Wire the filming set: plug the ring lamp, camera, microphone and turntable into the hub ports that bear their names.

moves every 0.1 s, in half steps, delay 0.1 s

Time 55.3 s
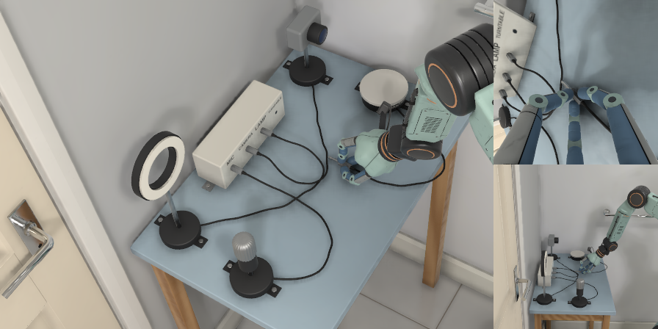C553 R508844505448577536563563455011t500488647i513505646m487505647e548715447

Rt500506496i492498496m509498496
Rt500508495i489496494m512496494
hold
R500502500i490497495m511497495
R500492500
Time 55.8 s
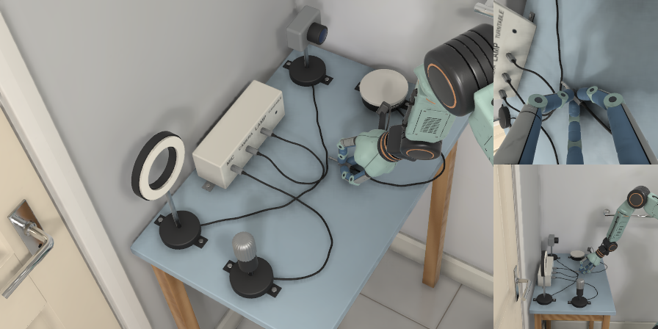C553 R507844505448577536563563455009t500488646i512504645m488504645e548716447

R498480500
R492466508502500500500t500504498i489497495
R483458519504500502500m512496494
R468464539504500506500t500503499
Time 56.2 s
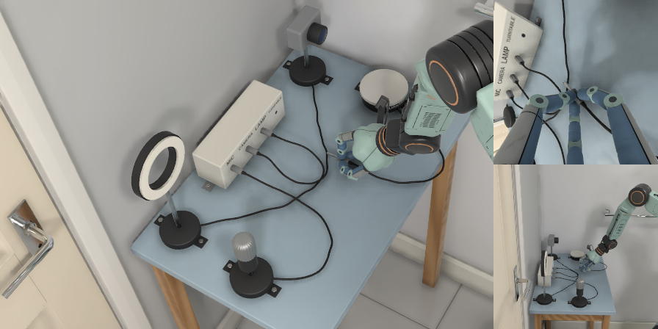C553 R506839506448577537563564456007t500492644i512505645m488504646e548713446

R455478554504498506500i488497495m512497494
R449492562504498506500
R449500560504498506500i488497494
R458500550504498506500
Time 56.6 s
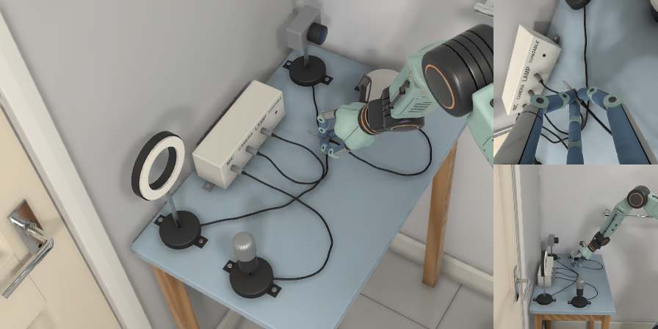C553 R496835518444574538561568458007t500492645i512505646m488505646e547715446

R468500537t500502499
R483500519502500502500m513497494
R494500506
Rm513498494
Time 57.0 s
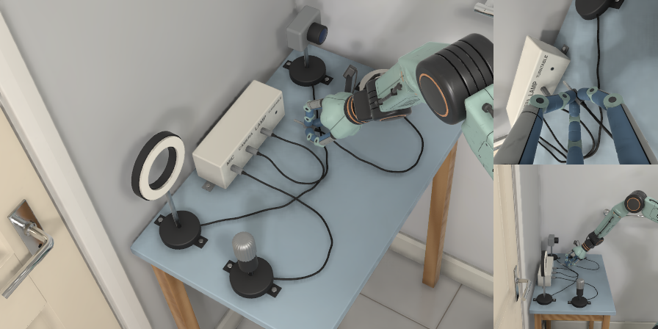C553 R491835525442572539559570459007t500492645i512505646m488505646e545722449

hold
R498500502i488498494
R485500511500498498500
R471500521498496498500i487498494
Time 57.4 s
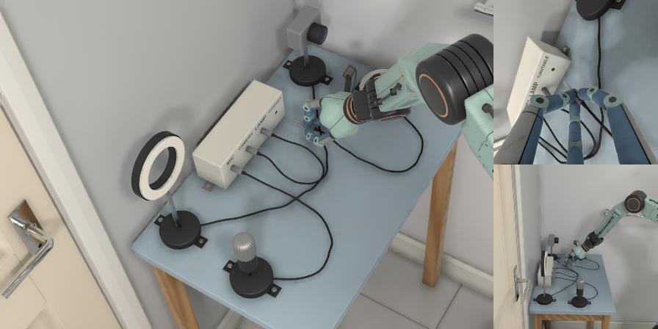C553 R489835526443572539560569460007t500492645i512505646m488505646e545723449

R469500523498496498500
R471500521498498496500m513498494
R477498515500498498500t500501499
R483500511
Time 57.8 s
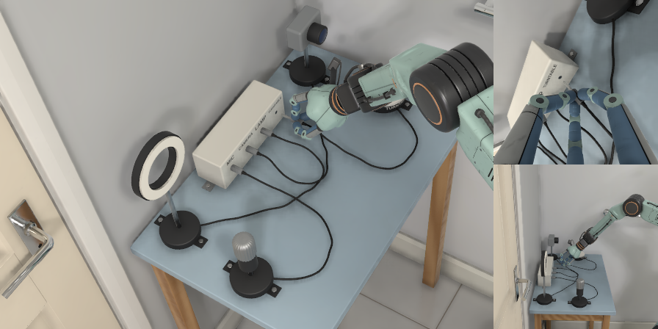C553 R484835530443574537562567460007t500492645i512505646m488505646e544727449

R488498509t500501500
R488498507
R486500507
R484500509
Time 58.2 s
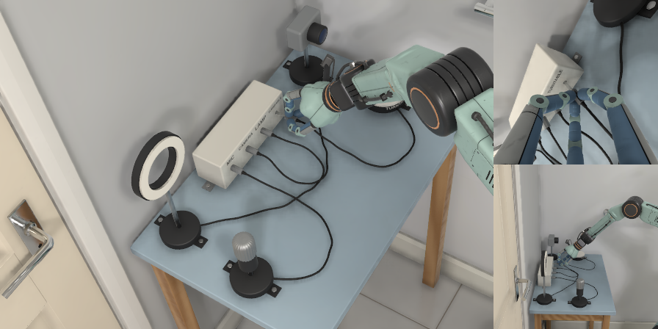C553 R480835532443574536562568461007t500492645i512505646m488505646e542730450

R485498511
R488498509
R490500508
Rt500499500
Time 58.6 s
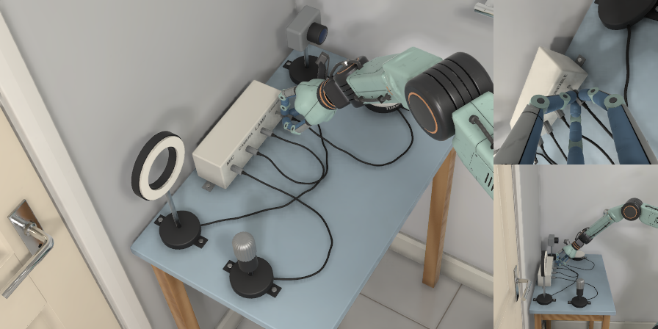C553 R478835534443574536562568461007t500493645i512507646m488507646e542732450

Rm514497493
hold
R496500502500500502500t500504498i490494495m510494495
R498502498506500510500t500501499i494496496m507496496
R504504496511502519500t500494501i499500499m501500499
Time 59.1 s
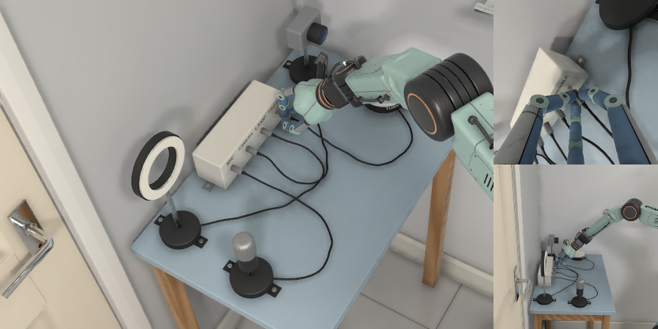C553 R478835534443573536562568460007t500493644i512507646m488506646e542733450

R506506496515502523500t500489503i503503501m497503501
R506508496517502525500t500490503i503503501m496504501
R508510496517502525500i503503501m497504501
R508512496517502525500t500498500m498502500
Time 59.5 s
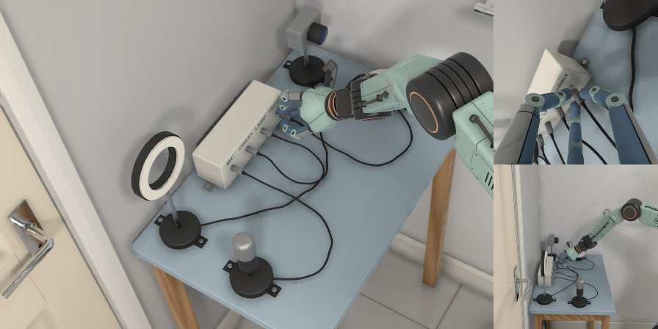C553 R478836533433560544550580467017t500484646i515508646m485508646e543733451

R506514496515502525500
R504514498513502523500
R504510500509502514500
R502504500
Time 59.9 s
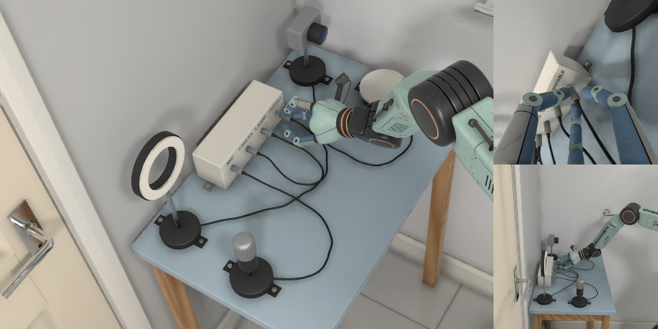C553 R480838532425542551534591476021t500482646i516510647m484510646e544740453

Rm500499500
Rt500505500i495497500m504497500
hold
Rt500499500i495497500m504498500
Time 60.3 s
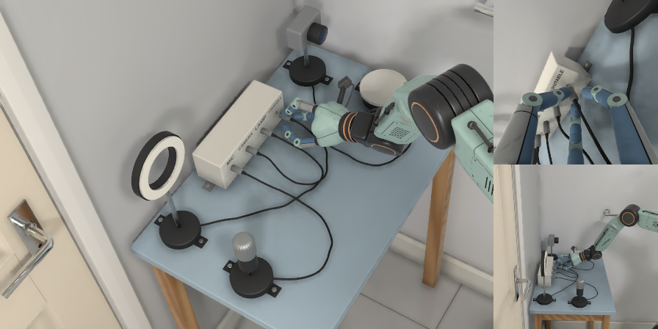C553 R480838532424539552532592478020t500482647i516509647m484509647e544742453

Ri495497500m505498500
Ri495497500m504498500
Ri495497500m505497500
Rt500502499i498498498m502499499
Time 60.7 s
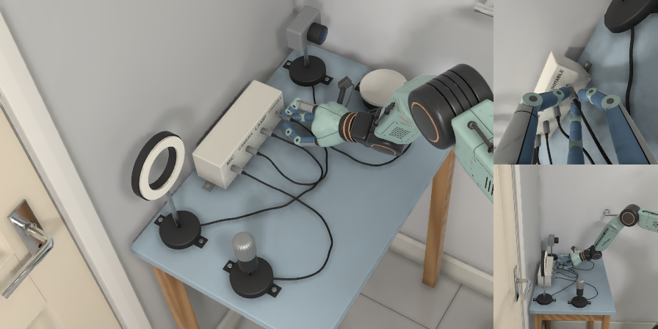C553 R480838532424539552532592478013t500481647i510506647m489506647e544742453

Rt500515494i483490488m517490489
Rt500526486i469483474m530483475
Rt500533478i463479462m537479463
Ri464479463m536479464
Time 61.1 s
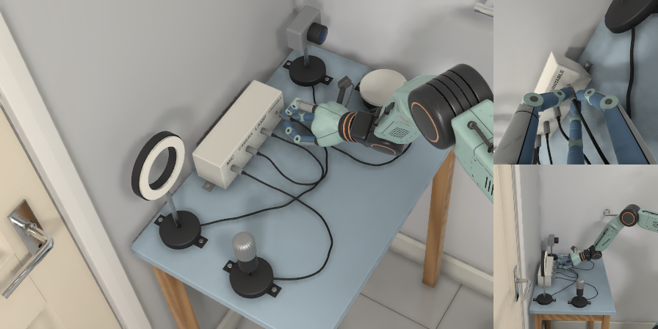C553 R480838533424539552532592478007t500484646i507505646m492505646e544742453

R496502502t500531479
R492502506
R488500507t500530480
R486502509
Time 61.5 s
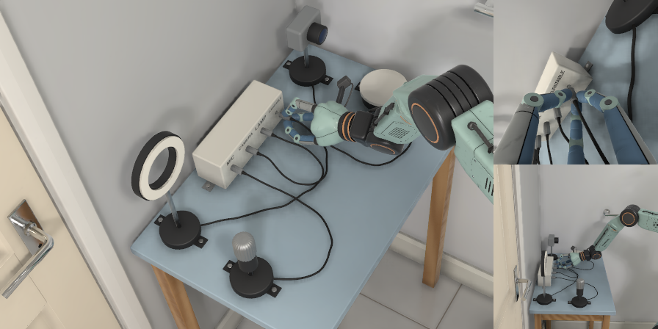C553 R479838533424539552532592478006t500485645i506506646m493506646e544742453

R481502511
R479500513
R475500515
R477502513
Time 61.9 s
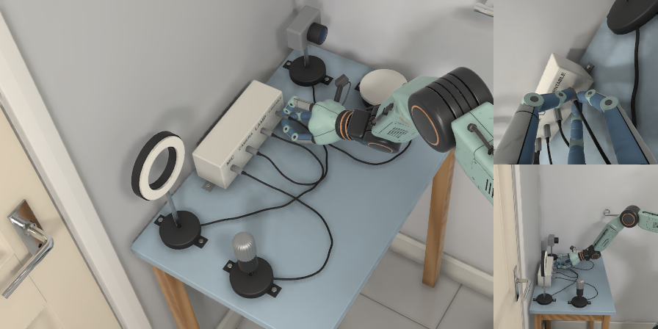C553 R478838534424539552532592478006t500486644i506506646m493507646e544743453

R482502509
hold
hold
R496502502t500524486i469480471m530480472
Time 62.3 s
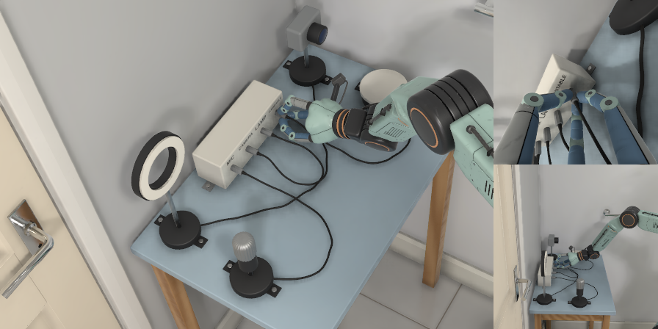C553 R477838535424539552532592478006t500486644i506506646m493507646e543744453

R504500496t500519490i474482478m525483479
R504500496t500517492i478485483m522485483
Rt500515493i480487485m519488486
R502500498t500515493i481489487m517489488
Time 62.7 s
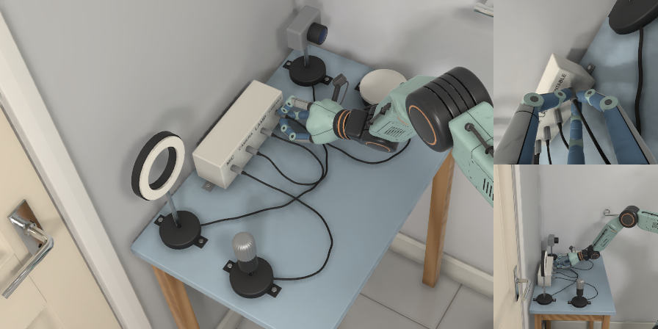C553 R477838534424539552532592478006t500484645i507505646m492506646e543743453

Rt500514493i483490488m516490489
Rt500510495i487492492m512493492
R498500500t500504499i495497498m504498498
Rt500499500i501500500m499500500
R502500498t500497500i503501500m498501500
R506500494t500500499i500500499m501500499
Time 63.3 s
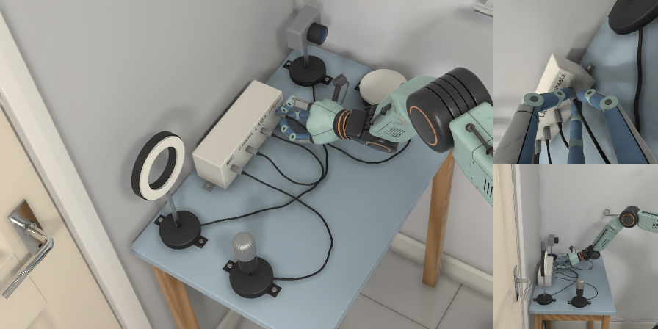C553 R477838534424539552532592478010t500483646i508506647m491506647e543743453

R510494492t500499499i501501499m499500499
R512486493498500498500t500491500i511506499m490506500
R517474489494500496500t500481501i523513499m481510501
R523468485490500496500t500487501i519510500
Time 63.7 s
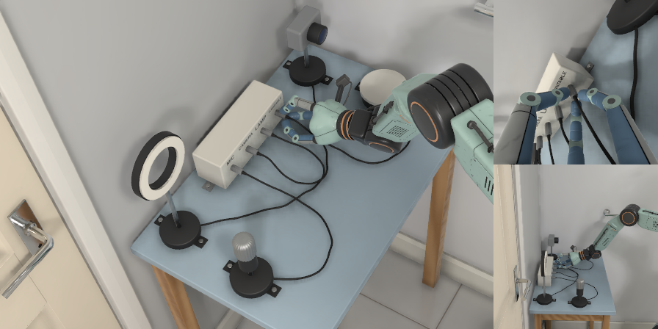C553 R479837533424540552532592477017t500479646i512508646m488508646e544740453

R531460481484498491500i511505500m489506500
R537458478479494485500
R539456474477494479500
R541458474479494477500
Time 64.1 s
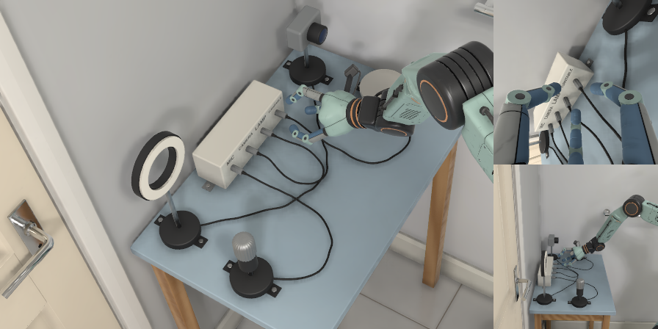C553 R486829528426550546539586468051t500466647i529517646m472517647e547726451

R541460472481496475500
R543460472483498473500
R543458472487500469500
R539462472491500470500
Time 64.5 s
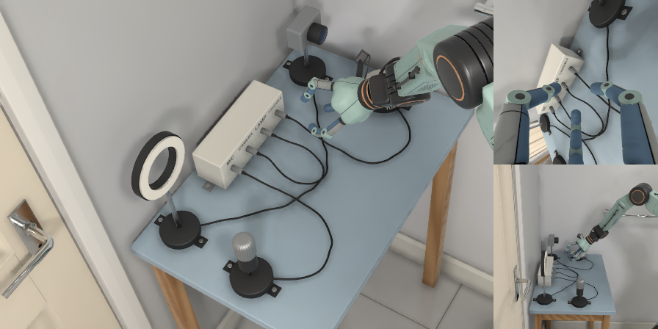C553 R495820522436568535554573458052t500466647i530517646m471517647e551710446

R531468477495502474500
R523476485499502480500
R512488493
hold
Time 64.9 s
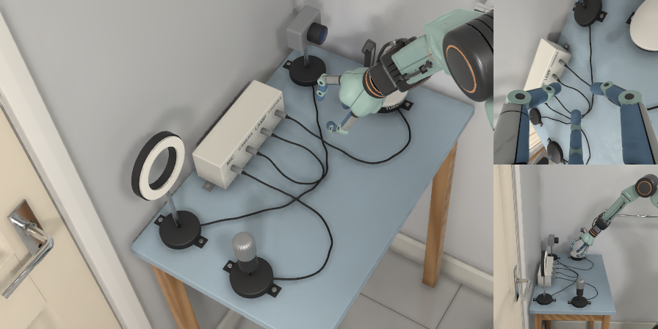C553 R503813517451580533567560455052t500466647i530517646m471517647e552699438

hold
hold
hold
hold
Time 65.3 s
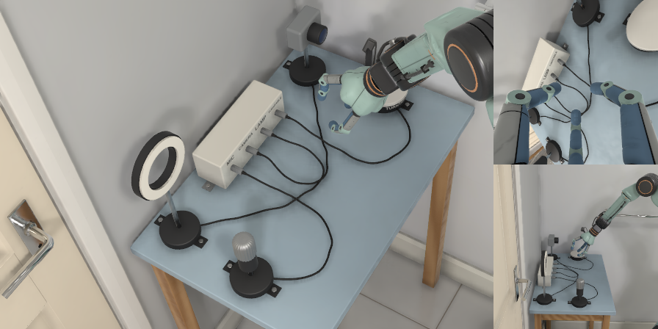C553 R503813517451581533567559455052t500466647i530517646m471517647e552699438

hold
hold
hold
hold
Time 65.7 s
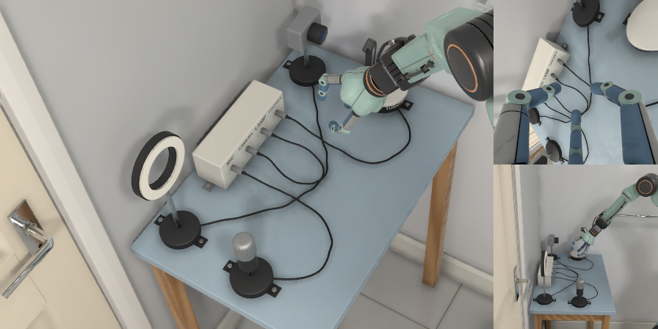C553 R503813517451581533567559455052t500466647i530517646m471517647e552699439

hold
hold
hold
hold
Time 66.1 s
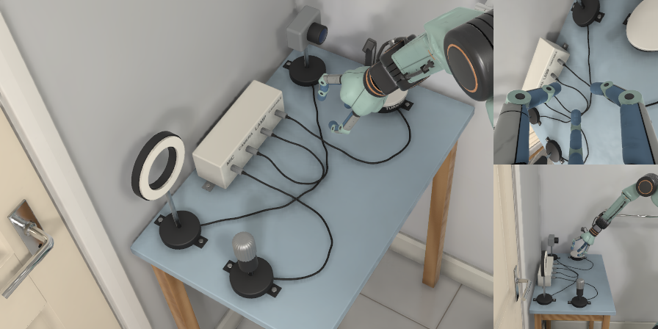C553 R503813517451581533567559455052t500466647i530517646m471517647e552699439

done
